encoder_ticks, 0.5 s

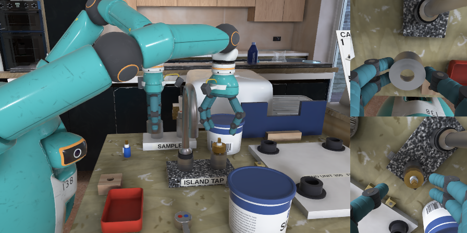R joints 128 19 -116 37 -39 91 83, 559 -4 1144, 0 -1 -100, -68 73 -1, 56, tips 0 -37 145, 12 36 146, -12 37 146. L joints 149 46 -118 102 -38 69 -31, 379 47 1146, 0 -1 -100, -2 -100 1, 38, tips 0 27 145, 12 -27 146, -12 -28 146. Torso joints 485. Base. Camera 357 -698 1395, 10 95 -30, 99 -11 0
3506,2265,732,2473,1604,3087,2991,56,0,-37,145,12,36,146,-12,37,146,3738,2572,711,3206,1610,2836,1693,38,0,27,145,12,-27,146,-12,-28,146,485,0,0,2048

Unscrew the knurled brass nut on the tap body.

3482,2225,729,2428,1607,3088,3012,56,0,-37,145,12,35,146,-12,37,147,3677,2534,653,3343,1517,2643,1782,23,0,2,136,12,-7,140,-12,-7,140,486,0,0,2048
